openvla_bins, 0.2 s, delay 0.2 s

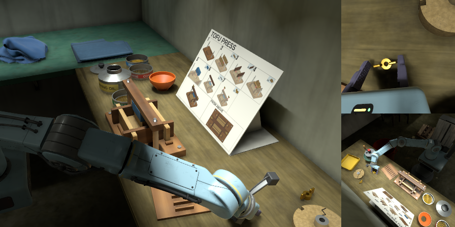R 215 248 812, 55 41 73, 59 43 -68, 64. Camera 669, 0 -84 -54

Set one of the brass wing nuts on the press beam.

128 128 128 128 128 128 227
